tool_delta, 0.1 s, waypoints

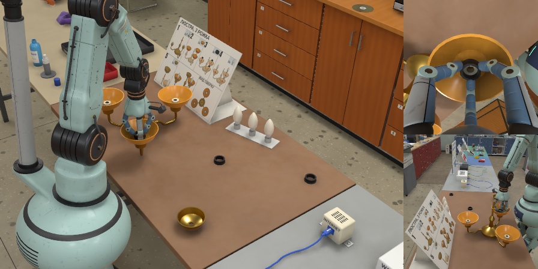R -214 1040 1458, 0 100 0, -75 0 -66, 32, tips 0 -25 146, 20 12 146, -21 12 146. Base. Camera 1150, 0 58 81, 100 0 0

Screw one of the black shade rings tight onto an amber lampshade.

R500500501500500592485t500513495i482490491m518490491 B500499500
